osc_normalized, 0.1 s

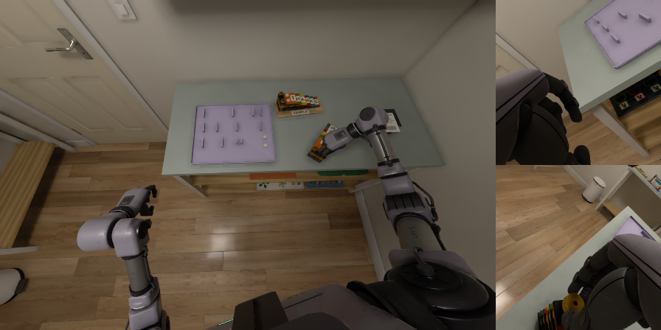R 421 -462 89, 0 1 -100, 0 100 1, 18, tips 15 30 124, 22 63 125, 5 62 125, -12 43 56, -28 41 50. L 409 299 147, 0 0 -100, -99 15 0, 15, tips 15 -25 109, 23 -67 109, 5 -43 74, -11 -40 66, -27 -38 59. Base. Head -17 69. Camera 213 -16 784, 34 -11 -93, -29 -96 0

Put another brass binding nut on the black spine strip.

[0.002, 0.000, -0.018, 0.000, 0.000, 0.000, 0.95, 0.000, 0.000, 0.000, 0.000, 0.000, 0.000, 0.000, 0.000, 0.000, 0.000, 0.000, 0.000, 0.000, 0.000, 0.000, 0.000, 0.000, 0.000, 0.000, 0.000, 0.000, 0.68, 0.000, 0.000, 0.000, 0.000, 0.000, 0.000, 0.000, 0.000, 0.000, 0.000, 0.000, 0.000, 0.000, 0.000, 0.000, 0.000, 0.000, 0.000, 0.000, 0.000]
